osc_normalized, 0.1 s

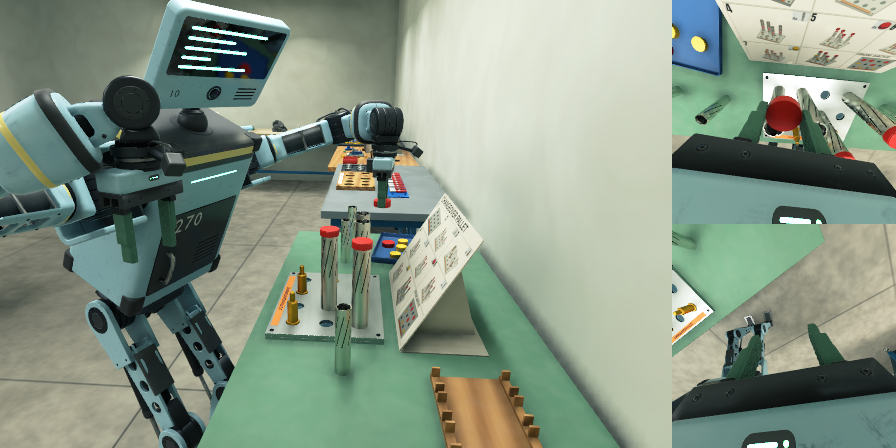R 342 -387 316, 0 1 -100, -1 -100 -1, 65. L 511 246 264, 0 1 -100, 20 -98 -1, 45. Base. Camera 836 -837 542, -37 88 -29, 92 40 2

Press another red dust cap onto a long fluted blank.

[0.000, 0.000, 0.000, 0.000, 0.000, 0.000, -0.17, -0.010, -0.108, 0.063, 0.000, 0.000, 0.000, 0.36, 0.000, 0.000, 0.000]
